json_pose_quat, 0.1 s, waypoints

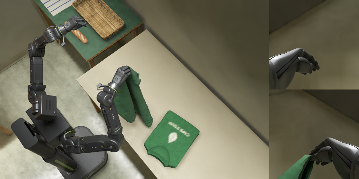R 547 -189 732, 84 22 -50, 48 14 87, 0, tips 12 38 105, 19 44 106, 3 43 106, -11 38 103, -23 40 92. L 546 187 732, 84 -23 -50, -48 13 -87, 0, tips 12 -51 99, 19 -36 102, 3 -42 105, -10 -42 102, -23 -44 92. Base. Camera 181 -775 2030, 23 33 -92, 77 -64 -4
{"right": {"position": [0.547, -0.189, 0.732], "rotation": [0.305, 0.526, 0.689, 0.395], "gripper": 0.000, "thumb": [0.012, 0.038, 0.105], "index": [0.019, 0.044, 0.106], "middle": [0.003, 0.043, 0.106], "ring": [-0.011, 0.038, 0.103], "little": [-0.023, 0.040, 0.092]}, "left": {"position": [0.546, 0.187, 0.732], "rotation": [0.304, -0.526, 0.687, -0.398], "gripper": 0.000, "thumb": [0.012, -0.051, 0.099], "index": [0.019, -0.036, 0.102], "middle": [0.003, -0.042, 0.105], "ring": [-0.010, -0.042, 0.102], "little": [-0.023, -0.044, 0.092]}, "base": [0.000, 0.000, 0.000]}

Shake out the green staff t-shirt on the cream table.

{"right": {"position": [0.547, -0.188, 0.732], "thumb": [0.021, 0.084, 0.071], "index": [0.013, 0.015, 0.089], "middle": [0.005, 0.027, 0.097], "ring": [-0.010, 0.039, 0.103], "little": [-0.023, 0.041, 0.092]}, "left": {"position": [0.546, 0.189, 0.731], "rotation": [0.302, -0.527, 0.687, -0.398], "thumb": [0.011, -0.037, 0.105], "index": [0.019, -0.040, 0.102], "ring": [-0.010, -0.043, 0.102]}, "base": [0.000, -0.001, -0.001]}
